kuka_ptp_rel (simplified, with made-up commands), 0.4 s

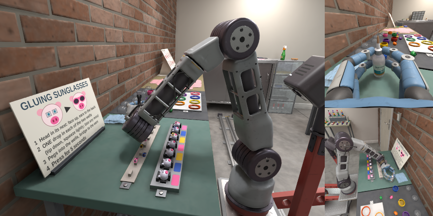R joints -18 14 125 -85 88 -131, 757 -112 64, 27 -96 -8, -96 -27 0, 12, tips 18 -15 146, 18 13 146, -18 21 146, -18 -22 146. Torso joints 60. Camera 522 652 332, 17 -93 -32, -98 -18 1

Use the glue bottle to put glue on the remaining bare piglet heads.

PTP_REL {A1 -5.71, A2 -7.44, A3 -0.46, A4 5.58, A5 -5.86, A6 10.63}
GRIP(0.0)
SET_thumb({thumb_x 0.0, thumb_y -1.0, thumb_z 0.0})
SET_index({index_x 0.0, index_y 3.3, index_z 1.4})
SET_middle({middle_x 0.0, middle_y 2.2, middle_z 0.1})
SET_ring({ring_x 0.0, ring_y -2.1, ring_z 0.1})
